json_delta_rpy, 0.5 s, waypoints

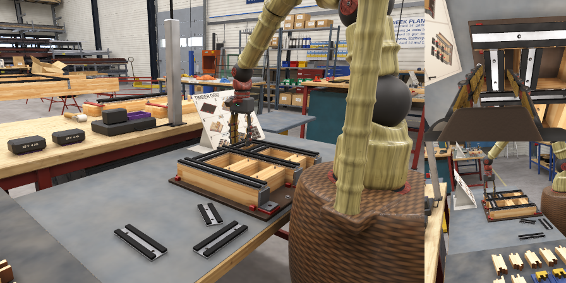R 609 -90 100, 0 0 -100, -98 -22 0, 58. Base. Camera -300 708 436, 78 -56 -27, -58 -81 0

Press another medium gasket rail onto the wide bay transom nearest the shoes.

{"arm": {"position": {"x": -62.0, "y": 62.6, "z": 30.9}, "grip": 0.48}, "base": {"forward": 0.0, "left": 0.1, "turn_left": 0.0}}
